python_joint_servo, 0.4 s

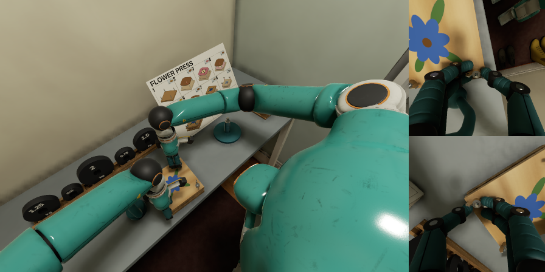R joints 71 26 -53 86 -116 101 111, 473 -37 865, 0 -1 -100, -69 72 0, 12, tips 0 -15 145, 12 14 146, -12 14 146. L joints 96 52 -96 117 -95 67 -127, 380 113 865, 1 0 -100, -85 52 -1, 12, tips 0 15 145, 12 -14 146, -12 -15 147. Torso joints 478. Base. Camera 125 185 1483, 41 -47 -78, -81 -59 -7
right.servo_j([1.237, 0.456, -0.929, 1.494, -2.018, 1.762, 1.937])
right.gripper.move(0.012)
right.move_thumb(0.000, -0.015, 0.145)
right.move_index(0.012, 0.014, 0.146)
right.move_middle(-0.012, 0.014, 0.146)
left.servo_j([1.676, 0.907, -1.684, 2.034, -1.659, 1.171, -2.210])
left.gripper.move(0.012)
left.move_thumb(0.000, 0.015, 0.145)
left.move_index(0.012, -0.014, 0.146)
left.move_middle(-0.012, -0.015, 0.147)
torso.move(0.478)
base.move(0.000, 0.000, 0.000)

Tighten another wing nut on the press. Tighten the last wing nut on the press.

right.servo_j([1.245, 0.462, -0.940, 1.499, -2.012, 1.750, 1.861])
right.gripper.move(0.030)
right.move_thumb(0.000, -0.026, 0.145)
right.move_index(0.012, 0.023, 0.146)
right.move_middle(-0.012, 0.022, 0.146)
left.servo_j([1.671, 0.907, -1.674, 2.032, -1.646, 1.174, -2.124])
left.gripper.move(0.030)
left.move_thumb(0.000, 0.026, 0.145)
left.move_index(0.012, -0.022, 0.146)
left.move_middle(-0.012, -0.023, 0.146)
